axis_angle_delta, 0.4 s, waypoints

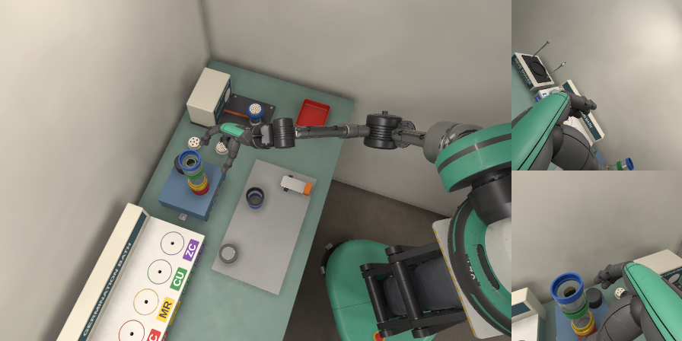R 595 -421 275, 62 26 -74, 39 -92 0, 84, tips 15 -3 124, 24 96 125, 6 96 125, -10 40 66, -22 39 59. L 461 121 453, 28 -96 -2, -95 -28 13, 96, tips 15 12 123, 21 -106 124, 4 -106 125, -13 -107 122, -28 -104 102. Camera 568 38 1199, -7 -39 -92, -98 19 0

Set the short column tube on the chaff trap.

right position: -10.9 4.0 -11.6; rotation: 0.15 -0.29 -0.95 5.4; gripper: 8.4; thumb: 0.0 0.0 0.0; index: 0.0 0.0 0.0; middle: 0.0 0.0 0.0; ring: 0.0 0.0 0.0; little: 0.0 0.0 0.0
left position: 0.0 0.0 0.0; rotation: 0.05 0.04 1.00 0.1
